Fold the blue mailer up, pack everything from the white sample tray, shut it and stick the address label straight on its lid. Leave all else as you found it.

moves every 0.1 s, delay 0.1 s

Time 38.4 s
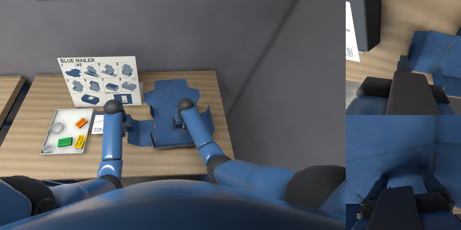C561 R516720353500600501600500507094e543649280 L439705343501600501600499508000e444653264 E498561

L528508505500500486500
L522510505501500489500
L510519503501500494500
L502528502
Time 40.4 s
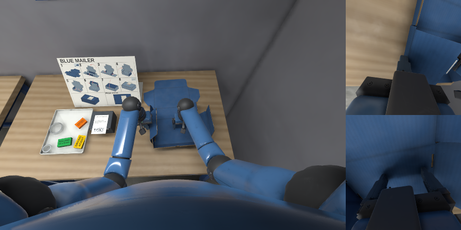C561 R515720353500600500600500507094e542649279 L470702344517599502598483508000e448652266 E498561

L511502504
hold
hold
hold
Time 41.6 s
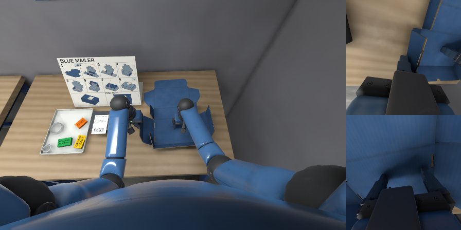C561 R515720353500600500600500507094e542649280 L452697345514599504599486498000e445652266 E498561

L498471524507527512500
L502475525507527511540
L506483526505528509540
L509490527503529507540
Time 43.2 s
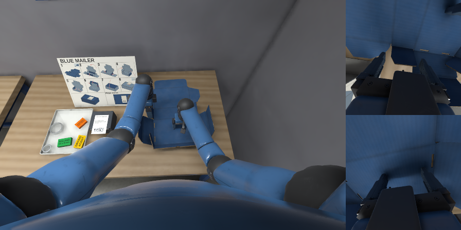C561 R515720352500600500600500507094e542649279 L467711374501600490507490401094e454635303 E498561

L501496490499500500500
L501487492498500500500
L502485489496500500500
L503486484495500500500
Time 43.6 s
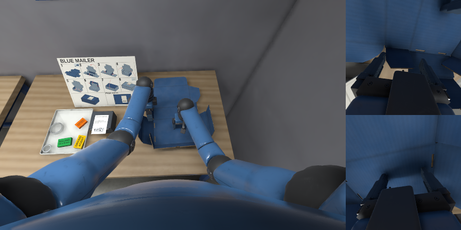C561 R515720353500600500600500507094e542649279 L468707370501599490507490401094e454639298 E498561

L503486478495500500500
L504488472494500500500
L504491467493500500500
L505495464493500499500
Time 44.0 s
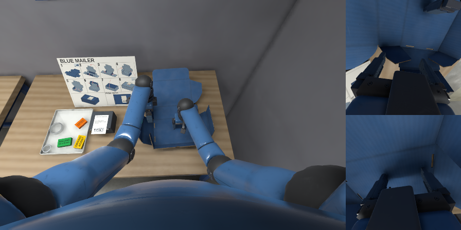C561 R515720353500600500600500507094e542649279 L469699360501599486507486401094e453644290 E498561

L505502464493500499500
L504508465493500500500
L503511473497500500500
L502513483502500500486
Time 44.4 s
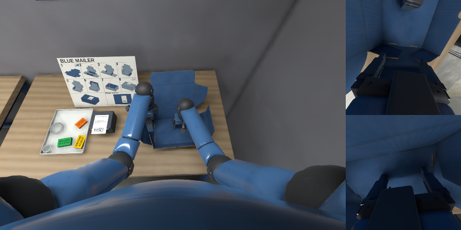C561 R515720353500600500600500507094e542649280 L471699345501598481507481402094e452649278 E498561

L501512494505500500500
L501510501505500501471
L502513504505499501500
L503513505505499500475
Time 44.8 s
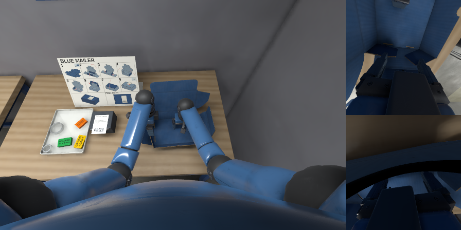C561 R515720353500600500600500507094e542649280 L472700343500600491507491401070e451650273 E498561

L503513505505500500500
L503512505504500500493
L502513504
L502513503
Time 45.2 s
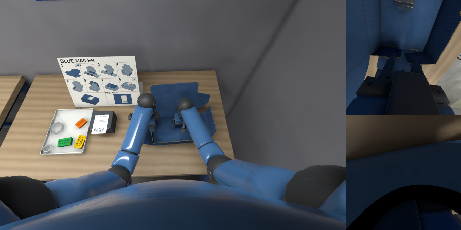C561 R515720353500600501600500507094e542649280 L473702346500600498507498400043e451651271 E498561

L504514503
L507515502
L505515502
L501515502498499500500
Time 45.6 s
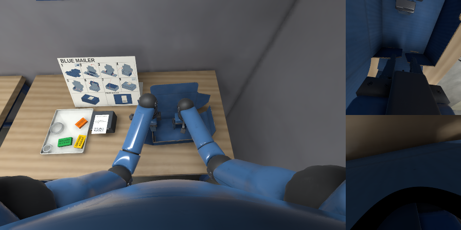C561 R515720354500600501600500507094e542649281 L475702346500600499507499400041e452651272 E498561

hold
hold
R501496500499499500460
R501476500500499500460
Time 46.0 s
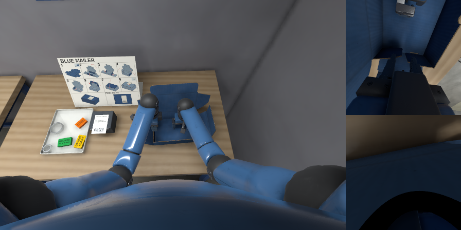C561 R515720353500600500600500508094e542649280 L475702346500600499507499400041e452651272 E498561

R500456503504500500460
R503450500506500501500
R510451500506500502460
R519455501505500503460
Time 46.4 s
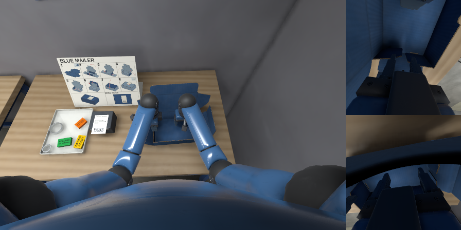C561 R516701351499600507600501508063e545651273 L475702346500600499508499400041e452651271 E498561

R530463504504500504464
R539470506503500506500
R544474506502501506500
R545476506501501506500
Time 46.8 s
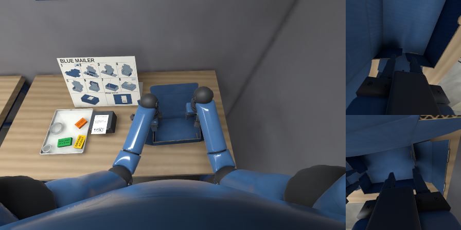C561 R531685352491599514599508508035e550652269 L475702346500600499507499400041e452651271 E498561

R546483508500500507500
R547493511498500509500
R546504512497499510500
R543515513496499511500
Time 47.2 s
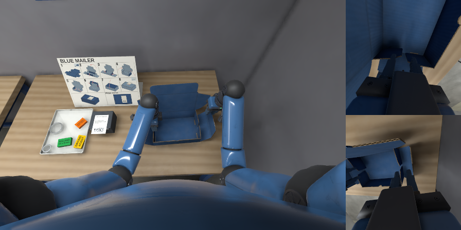C561 R551678354478597514597521508020e556651274 L475702346500600499507499400041e452651271 E498561

R530530511494499512500
R515543508493498513500
R501550506494499511500
R491547504496499509525
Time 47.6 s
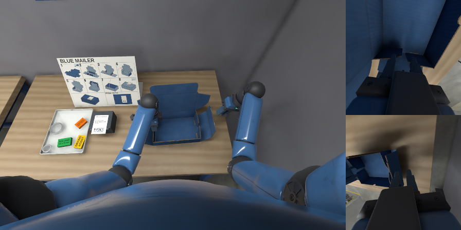C561 R562693357459591505591541508020e562649280 L475702346500600499507499400041e451651271 E498561

R484525502497499510500
R480504501498500511536
R475496500499500508500
R471497500499500505500
